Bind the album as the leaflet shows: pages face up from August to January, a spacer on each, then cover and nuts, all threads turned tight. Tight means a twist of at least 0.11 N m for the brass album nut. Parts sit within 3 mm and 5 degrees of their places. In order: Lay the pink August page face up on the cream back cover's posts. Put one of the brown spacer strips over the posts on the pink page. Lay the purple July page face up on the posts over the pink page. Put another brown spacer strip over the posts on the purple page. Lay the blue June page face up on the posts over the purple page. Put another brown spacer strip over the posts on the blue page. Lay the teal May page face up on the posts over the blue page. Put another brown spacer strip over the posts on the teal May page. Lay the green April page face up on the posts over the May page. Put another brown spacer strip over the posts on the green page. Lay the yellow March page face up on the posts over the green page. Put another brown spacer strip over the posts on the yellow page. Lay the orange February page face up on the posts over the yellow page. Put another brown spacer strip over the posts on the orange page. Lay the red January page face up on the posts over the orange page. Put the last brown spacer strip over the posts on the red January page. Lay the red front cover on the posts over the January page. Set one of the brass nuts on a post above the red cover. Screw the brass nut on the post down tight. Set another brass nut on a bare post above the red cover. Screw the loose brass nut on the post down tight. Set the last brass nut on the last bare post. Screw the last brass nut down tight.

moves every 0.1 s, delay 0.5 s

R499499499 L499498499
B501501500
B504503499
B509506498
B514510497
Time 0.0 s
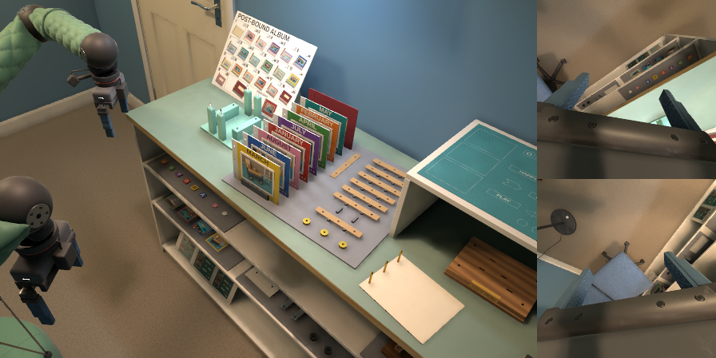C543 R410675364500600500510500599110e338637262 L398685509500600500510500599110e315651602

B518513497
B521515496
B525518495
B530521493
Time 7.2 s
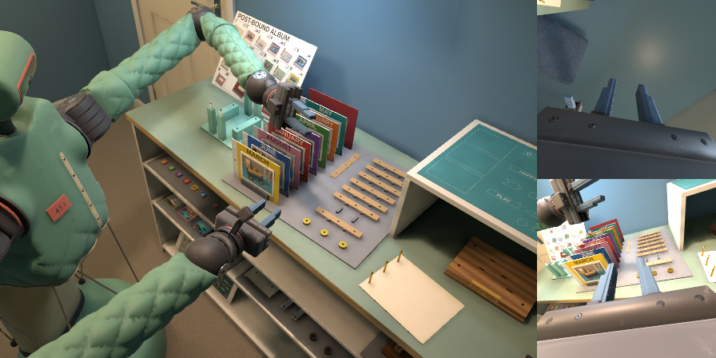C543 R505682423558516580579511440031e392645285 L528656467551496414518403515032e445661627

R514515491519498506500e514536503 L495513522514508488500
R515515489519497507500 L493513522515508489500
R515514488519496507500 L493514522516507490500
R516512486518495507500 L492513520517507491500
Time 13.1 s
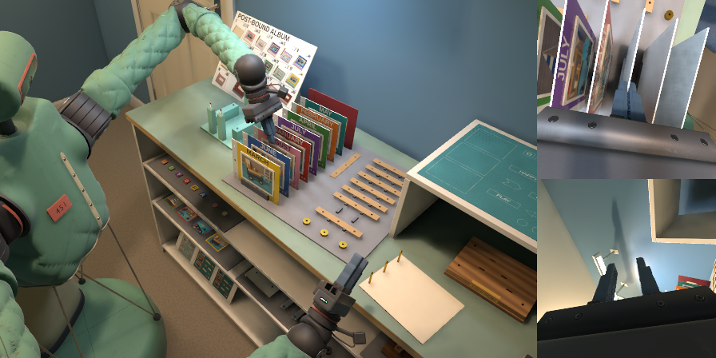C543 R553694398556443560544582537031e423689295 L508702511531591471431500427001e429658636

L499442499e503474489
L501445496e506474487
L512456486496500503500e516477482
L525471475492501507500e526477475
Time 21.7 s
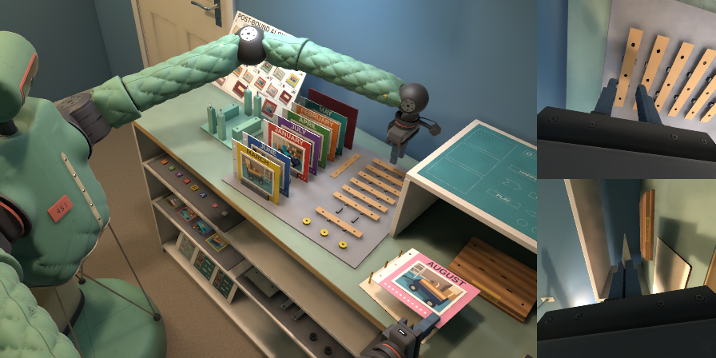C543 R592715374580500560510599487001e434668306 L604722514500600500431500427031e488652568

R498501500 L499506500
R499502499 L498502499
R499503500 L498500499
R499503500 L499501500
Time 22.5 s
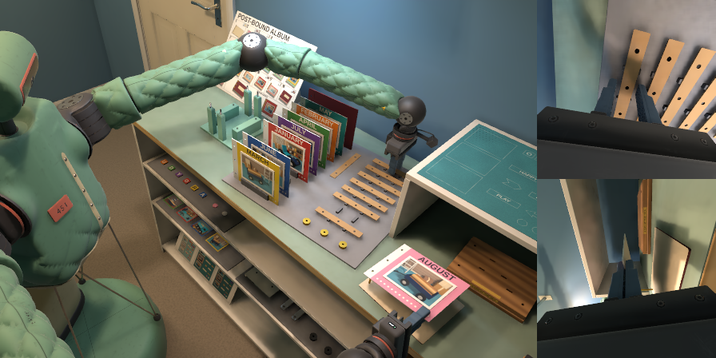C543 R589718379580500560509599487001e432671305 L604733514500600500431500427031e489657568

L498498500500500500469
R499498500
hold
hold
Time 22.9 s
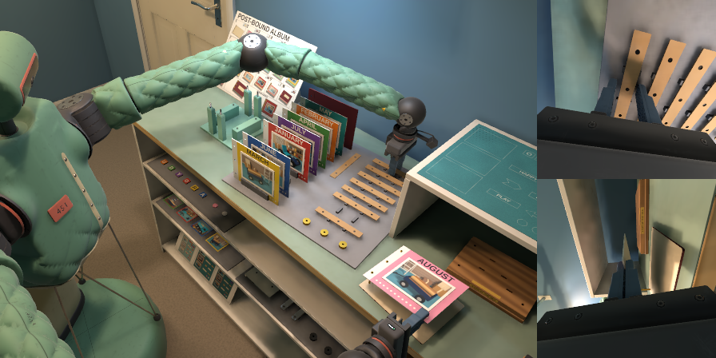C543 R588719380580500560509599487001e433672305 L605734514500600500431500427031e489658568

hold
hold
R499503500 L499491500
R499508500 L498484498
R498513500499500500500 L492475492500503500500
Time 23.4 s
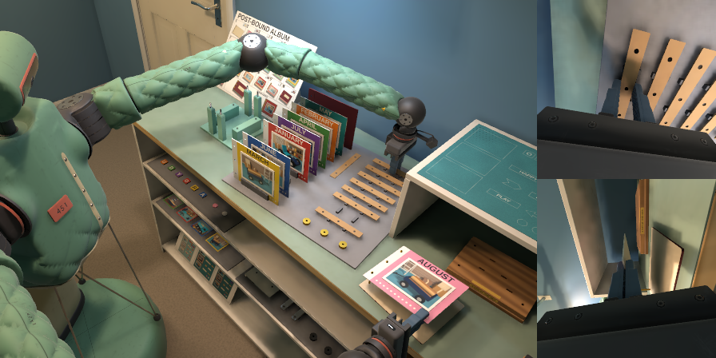C543 R588720379580500560509599487001e433672305 L604733514500600500431500427019e489658568

R498513500499500499500e511509510 L485471484500508500500
R498512500 L476478475500513500500
R498511500500500499524 L468489466500517500500e500493495
R499506499 L465497463500519500500
L464497462500519501500
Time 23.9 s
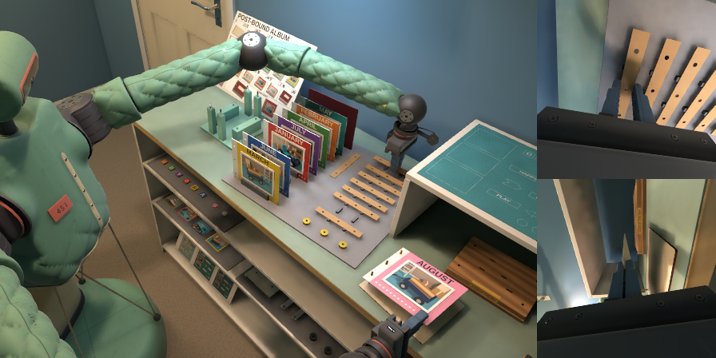C543 R589722380580500560509599487001e433673305 L604730514500600500431500428019e489657568

R499498500 L465497463500519501500
R498498500 L465497462500519500500
R494499497 L465498463500518500500e504499490
R490499493 L466498462500519501500e506499486
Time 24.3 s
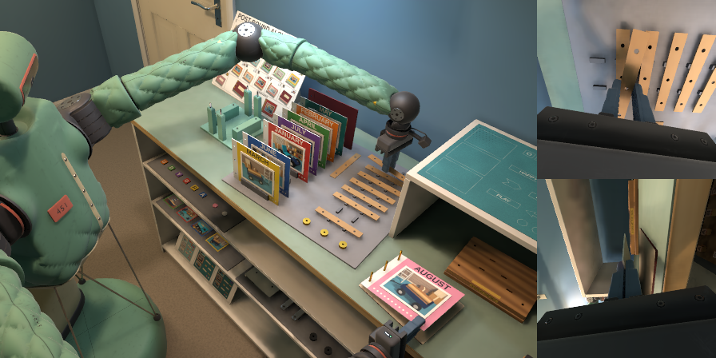C543 R588728380580500560511598486004e434676305 L593723502501600500418501443019e486651570

R485498489 L471497462500519501500e508501482
R483498487 L477497462499519500500e510504480
R484499488 L483497461499519500500e512505475
R487499491 L488497461500520500500
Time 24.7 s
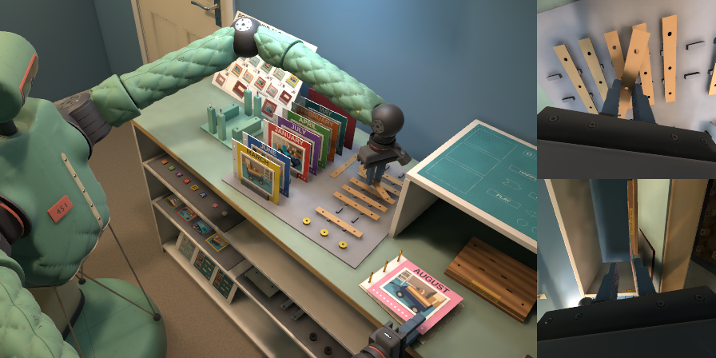C543 R588728379580500561511598486025e434676306 L579723487501600500405501468019e484648572

R492499496 L491497461500519500500
L491498462500519500500
L493498462500519500500
L495497462499519500500e513507464
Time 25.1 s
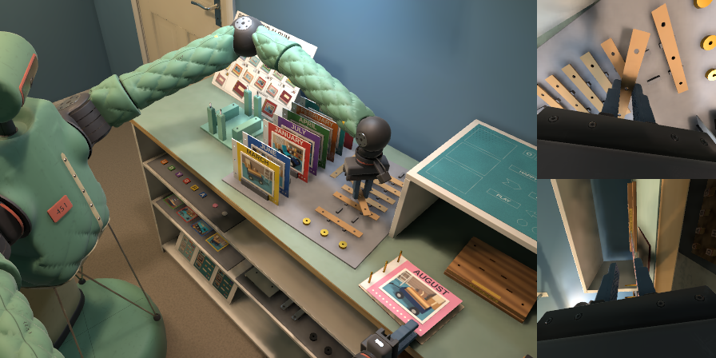C543 R582728375580500560511598486025e430676301 L568722471500600500400500494019e485645568

L499497462499519500500
L503497463500519500500
L507498462500519500500
L512498462500519500500
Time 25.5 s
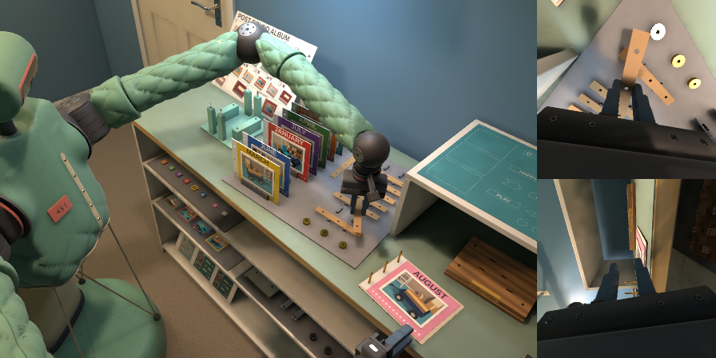C543 R580728373580500560511598486025e427676299 L564722455500600500403500523019e489646559

L519498462499519499500
L526498461499519499500
L528498464500518499500
L527499468500516499500
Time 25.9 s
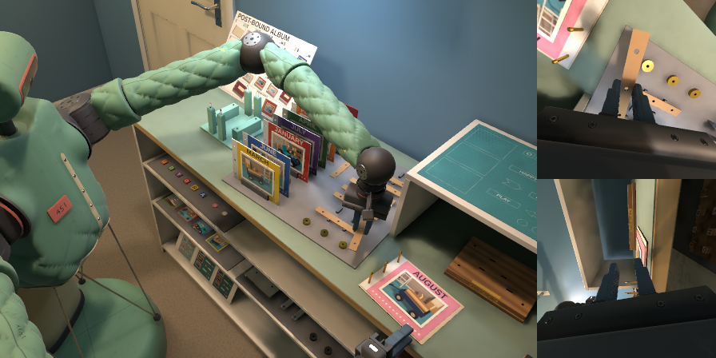C543 R580728373580500560511598486025e427676299 L564721439499600500412500548019e492647545

L519502479500511499500
L510505490500506499500
L503504498
L500501501
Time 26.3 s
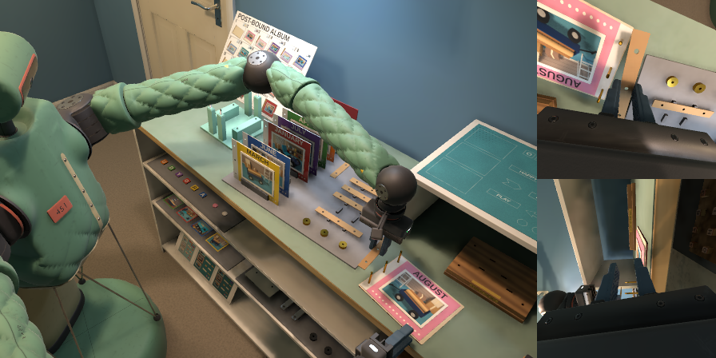C543 R580728373580500560511598486025e427676299 L573721422499600499429500570019e496652527

hold
hold
hold
hold
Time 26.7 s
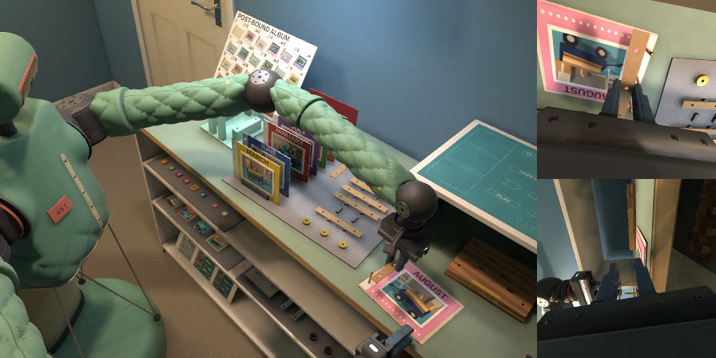C543 R580728373580500561511598486025e427676299 L580723414500600500440500580019e498657512

R499498502 L499498502
R500498503 L500498503
hold
hold
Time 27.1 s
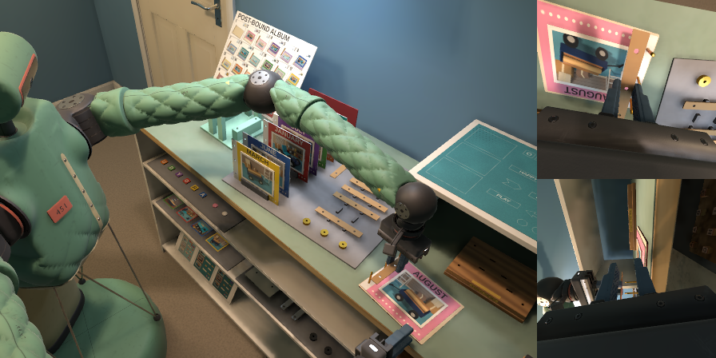C543 R580728373580500560511598486025e426676299 L580723413500600500440500580019e498658512

hold
L495499505500501500500e501505493
L491499510
L490499512500501501500
L491499511
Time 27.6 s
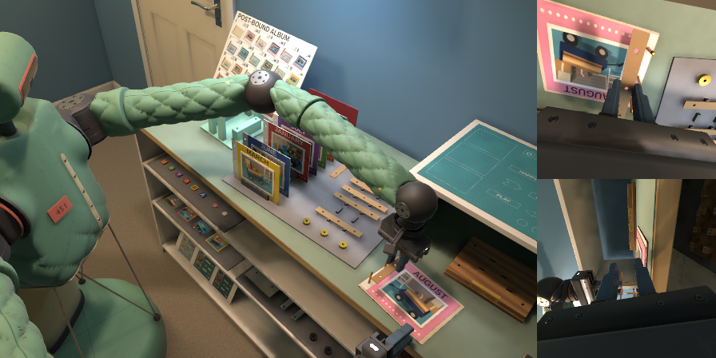C543 R580728373580500561511598486025e427676299 L580723414500600500440500580019e498658512

L494500507
L497500503
L499501501
L499502501
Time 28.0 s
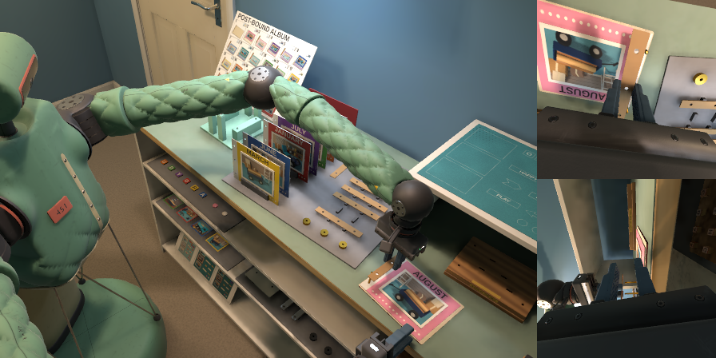C543 R580728373580500561511598486025e427676299 L578723416500600500440500580019e497656514

L499503501
L499504501
L499503501
L499503501
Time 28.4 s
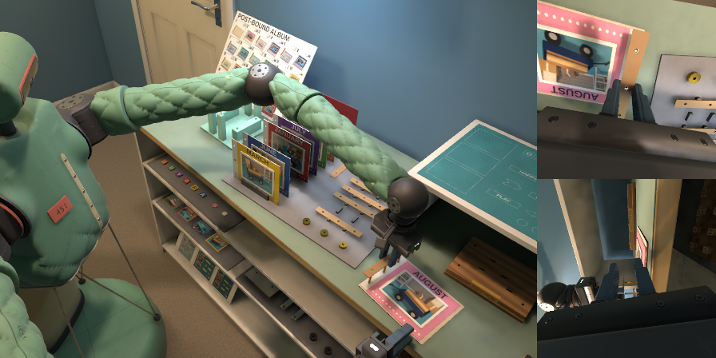C543 R580728373580500561511598486025e427676299 L576724418499600500441499581019e497656518

hold
hold
hold
hold
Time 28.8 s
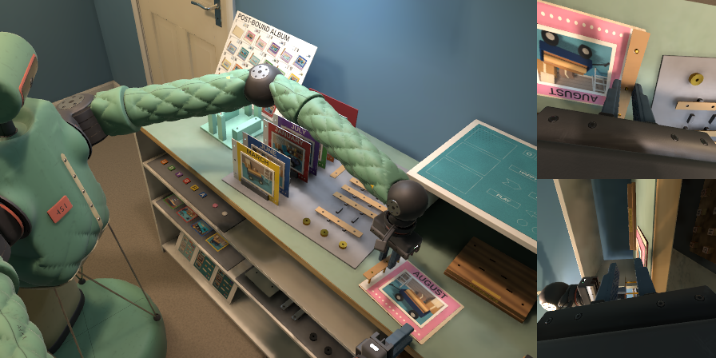C543 R580728373580500561511598486025e427676299 L576726418499600500441499581019e498657518

hold
R497494500 L499503501
R495490499 L499508501
R494485497 L499512502
R494484496 L499513502
R495485497 L499512501
R495488498 L498510500
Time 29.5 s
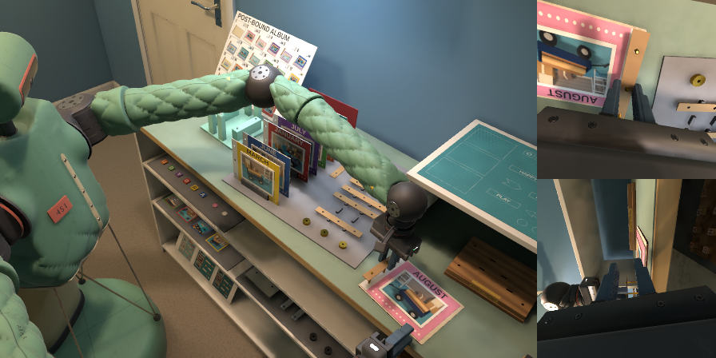C543 R580728373580500561511598486025e427676299 L576727418499600500441499581019e498657518

L495505498500499500500
R498496500 L492501495500497500500
L489498491500495500500
L487499490500495500500
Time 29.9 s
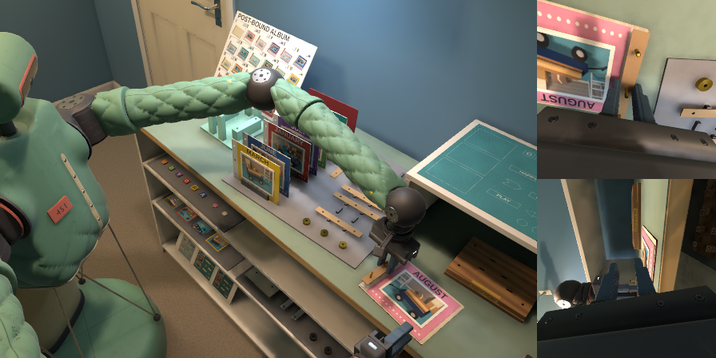C543 R578723372580500560511598486025e424673297 L576732418499600500441499581019e498660518

L488498491500495500500
L490498493500496500500
L494498496
hold
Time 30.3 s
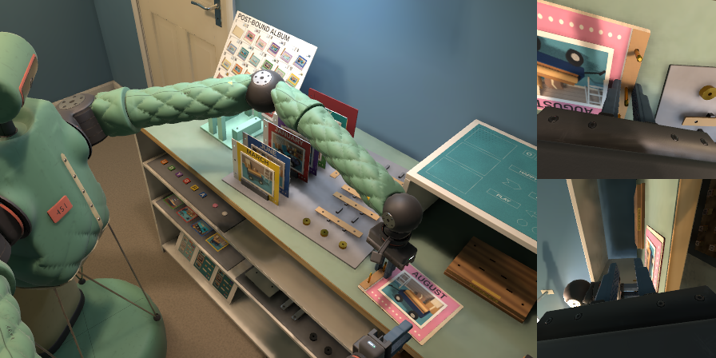C543 R577721371580500561511599486025e423671296 L575735417499600500439499579019e499661518

hold
L499498502500500500512
hold
hold
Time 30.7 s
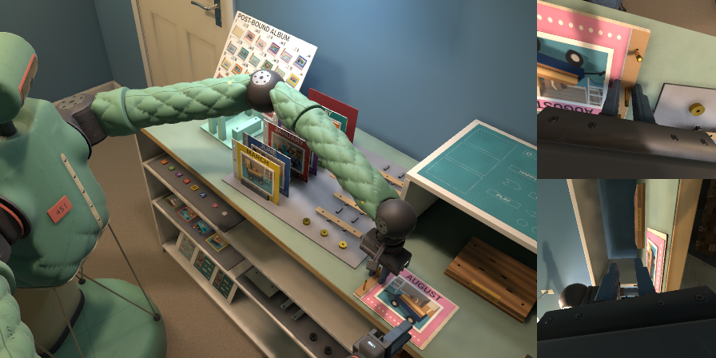C543 R577720371580500561511598486025e423671296 L571735413499600501434499575019e498660517

hold
L499497501
L499492501
L499483501
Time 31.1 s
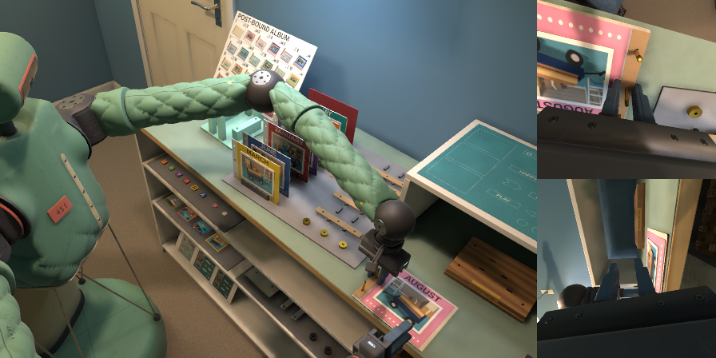C543 R577721371580500561511598486025e423671296 L570735413499600501433499575022e498660516

L499469501e498492489
L497459504499498499500e498487493
L490462518498493499500e496486516
L483471535496486500500e495488539
L480479546494482500500e493489552
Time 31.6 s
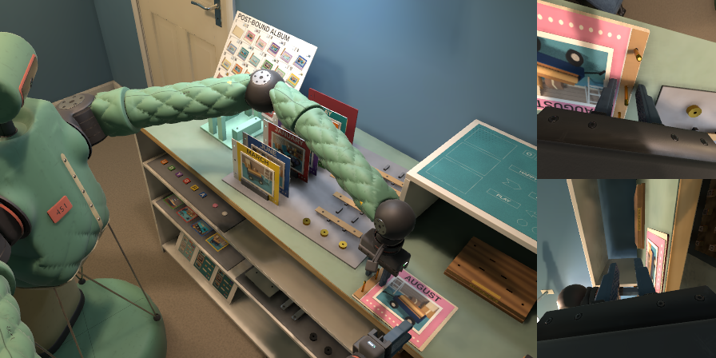C543 R577721371580500561511598486025e423671296 L570734413499600501433499575031e498660516

L478482548494482500500
L477483548494482501500
L478484546494481501500
L478484546494481501500
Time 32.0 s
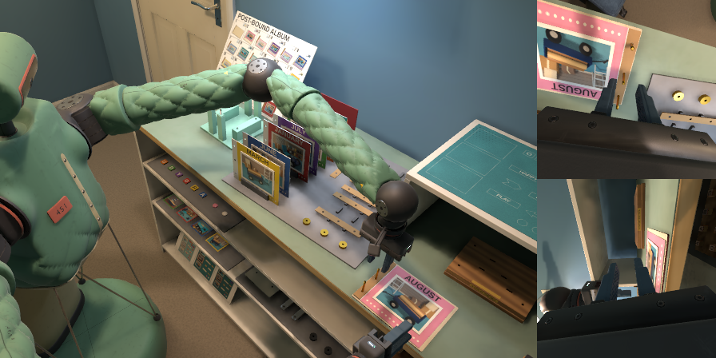C543 R577721371580500561511599487025e423671296 L569720415500600500430500572031e496652521

L478484546495482500500e482496549
L478484547495482500500e480496547
L478483548494481500500e477498548
L478483547494481501500e476501547
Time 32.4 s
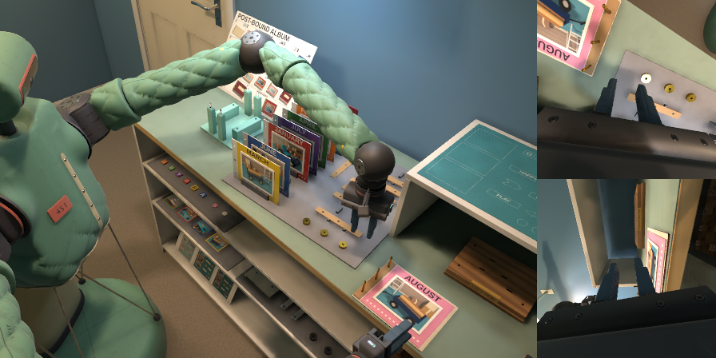C543 R577720371580500561511598486025e423671296 L560713434501600491415505552031e492645546

L479483547494481501500e475503545
L479483547495482500500e473504544
L478484546495482500500e472506542
L478483546495482500500e470507542
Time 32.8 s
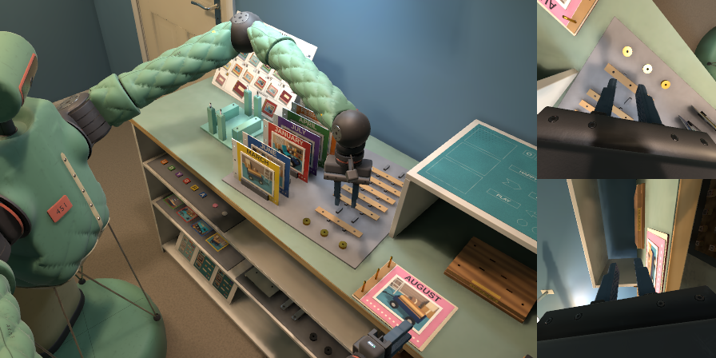C543 R577720371580500561511598486025e423671296 L552706453505599484404509526031e483641570

L478483547494482501500e468509541
L479485547494482501500e468511538
L479487546495482500500
L479490546495482500500
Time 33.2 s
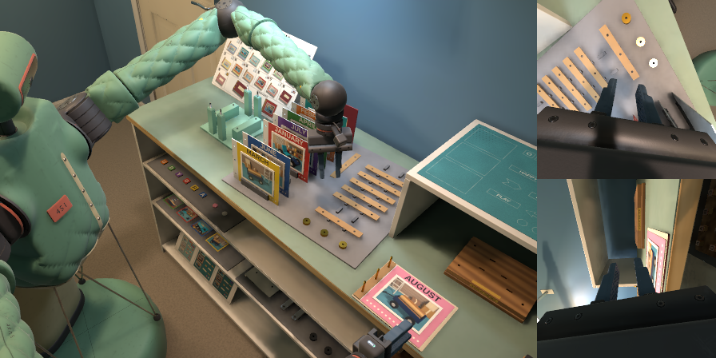C543 R577720371580500561511598486025e423671296 L544700473510597478400510499031e470641593

L479494546495482500500
L479497546495482500500e466522531
L479497545495481500500e465524530
L479497543495482500500e467525526
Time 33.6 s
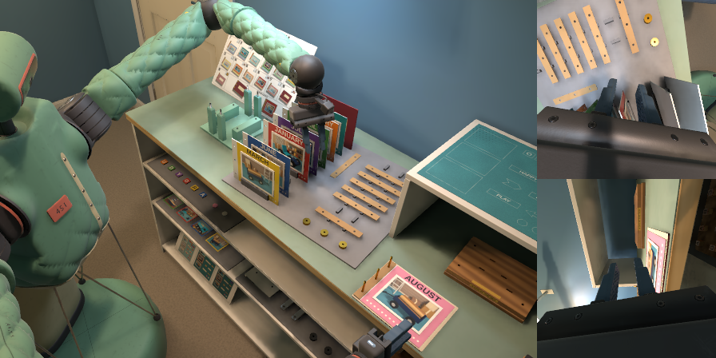C543 R577720371580500561511598486025e423672296 L535694493516595473404508472031e455644613

L481497539496485500500e470524522
L487497528497489500500
L491497517498493501500
L496498507
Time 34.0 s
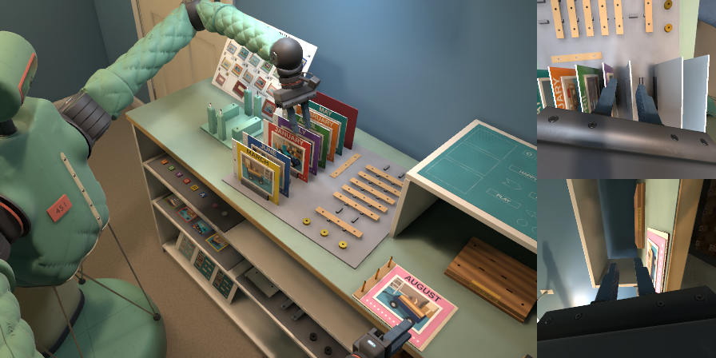C543 R577720371580500561511598486025e423672296 L527691513524593471415505447031e438653629

L498498502500499500500
hold
hold
hold
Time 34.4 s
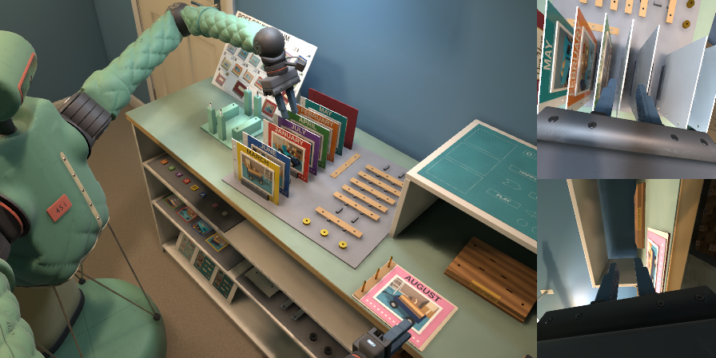C543 R577720371580500560511598486025e423672296 L520691529530591471429501429031e424664640

hold
L499498498
L498498496
hold
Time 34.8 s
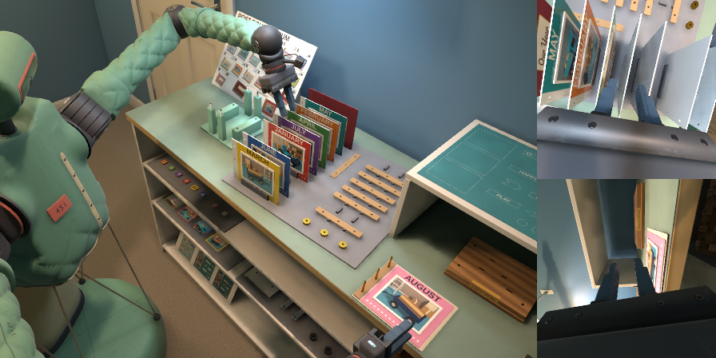C543 R577721371580500561511598486025e423672297 L520690531531591471432500427031e422666642

hold
hold
L501504498
L503510495
L506518493
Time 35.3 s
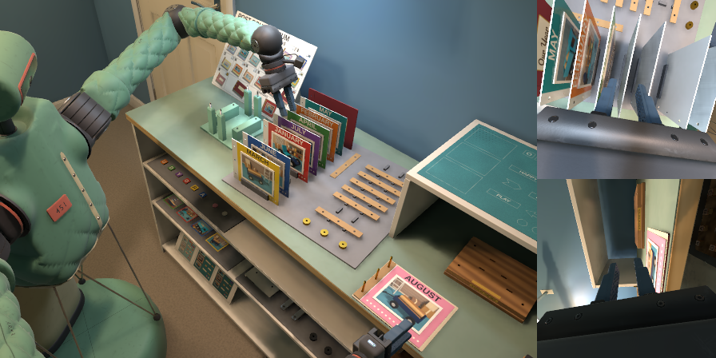C543 R577720371580500560511598486025e423672297 L520690531531591471432500427031e422666642

L507521492
L506520493
L504514494
L501507497
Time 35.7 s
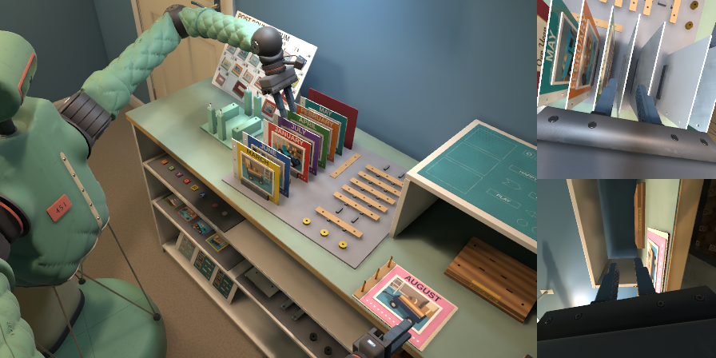C543 R577720371580500560511598486025e423672297 L520692530531591471432500427031e423666641

hold
hold
L498498499501500500469
L499498499
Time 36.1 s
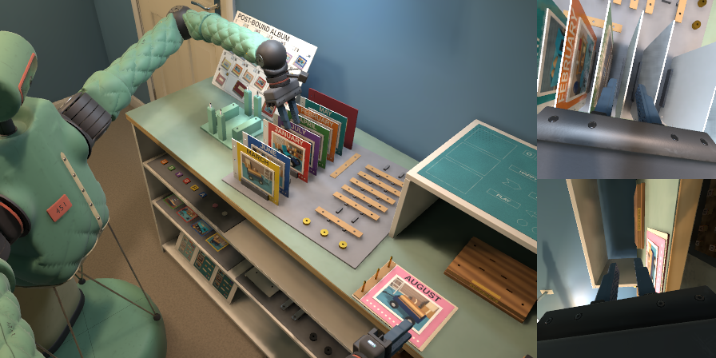C543 R577721371580500560511598486025e423672297 L523700527531591471431500427031e426666640

hold
hold
hold
hold
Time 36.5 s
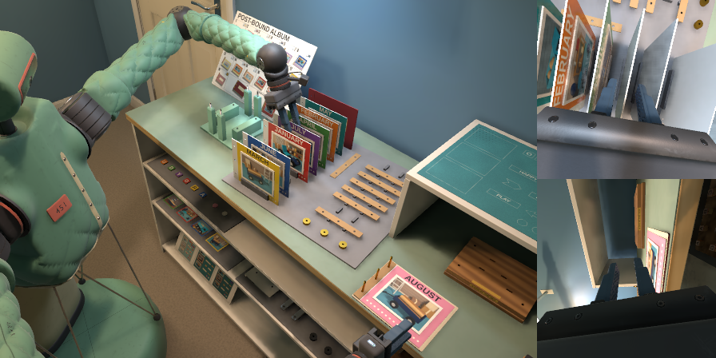C543 R577720371580500560511598486025e423672297 L523702527531591471432500427031e426666640

hold
hold
L498492499
L498483499e505491496
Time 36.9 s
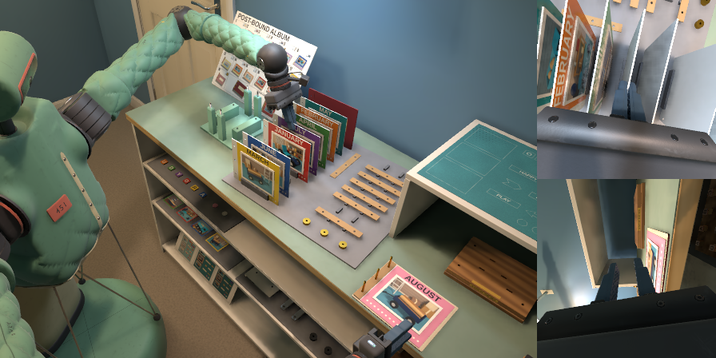C543 R577720371580500560511598486025e423672297 L523702527531591472432500427001e426666640

L499468499e506485494
L499455499e507483493
L499446499e508480491
L499444499e508478491
L499441499e509476489
L500445496499500500500e511476487
L509457483496500503500e519475482
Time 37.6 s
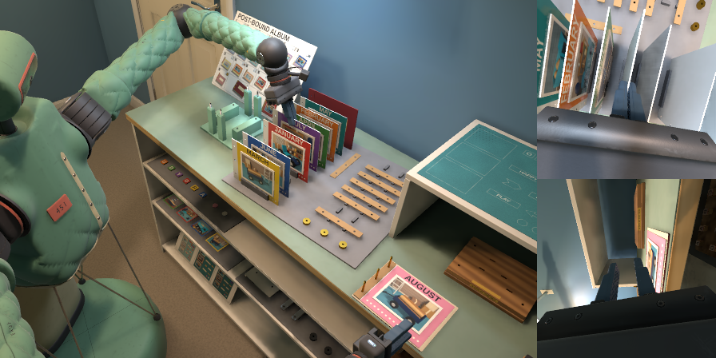C543 R577720371580500560511598486025e423671297 L523696527531591472431500427001e426663639

R499497500500500500506 L519470469492500506500e529472474
R499496503502499499500 L526486457489499509500
R498492508504498498500 L529496453487499509500
R495483517507496495500 L530502452486499510500
